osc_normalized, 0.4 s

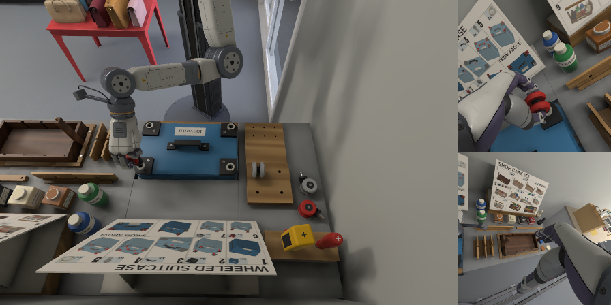R 446 68 465, 0 0 -100, 100 0 0, 96, tips 15 -12 123, 21 106 124, 4 106 125, -13 107 122, -28 104 102. L 545 333 109, 0 0 -100, -79 -62 0, 31, tips 16 -23 124, 24 -69 125, 7 -68 125, -10 -42 56, -22 -42 51. Base. Camera 618 762 723, -38 -30 -87, -63 78 1

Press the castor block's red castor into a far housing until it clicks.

[0.000, 0.000, 0.000, 0.000, 0.000, 0.000, -1.00, 0.000, 0.000, 0.000, 0.000, 0.000, 0.000, 0.000, 0.000, 0.000, 0.000, 0.000, 0.000, 0.000, 0.000, 0.000, 0.008, -0.007, -0.017, 0.006, 0.012, -0.015, 0.67, 0.000, 0.000, 0.000, 0.000, 0.000, 0.000, 0.000, 0.000, 0.000, 0.000, 0.000, 0.000, 0.000, 0.000, 0.000, 0.000, 0.000, 0.000]
